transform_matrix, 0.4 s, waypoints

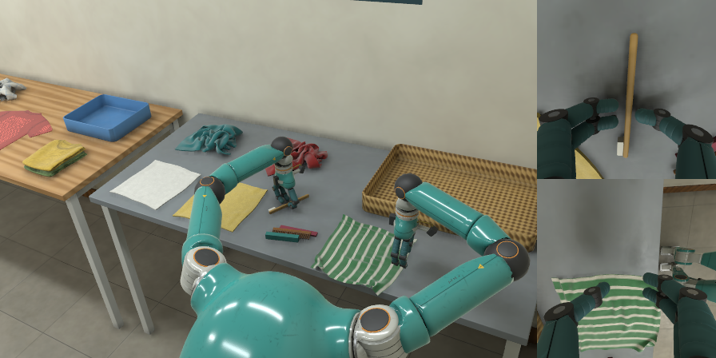R 484 -159 92, 1 0 -100, -100 0 -1, 45, tips 0 -32 146, 12 30 147, -12 30 147. L 657 316 6, 1 0 -100, -48 -88 0, 19, tips 0 19 130, 12 -18 131, -12 -17 131. Base. Camera -627 -489 1153, 68 47 -56, 50 -86 -10
right matrix: 0.005 -1.000 0.006 0.484 -1.000 -0.005 0.005 -0.159 -0.005 -0.006 -1.000 0.092; gripper: 0.045; thumb: 0.000 -0.032 0.146; index: 0.012 0.030 0.147; middle: -0.012 0.030 0.147
left matrix: 0.878 -0.478 0.005 0.657 -0.478 -0.878 -0.003 0.316 0.006 0.001 -1.000 0.006; gripper: 0.019; thumb: 0.000 0.019 0.130; index: 0.012 -0.018 0.131; middle: -0.012 -0.017 0.131
base: 0.000 0.000 0.000

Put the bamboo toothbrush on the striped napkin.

right index: 0.012 0.031 0.147
left matrix: 0.878 -0.478 0.005 0.657 -0.478 -0.878 0.005 0.316 0.002 -0.007 -1.000 0.003
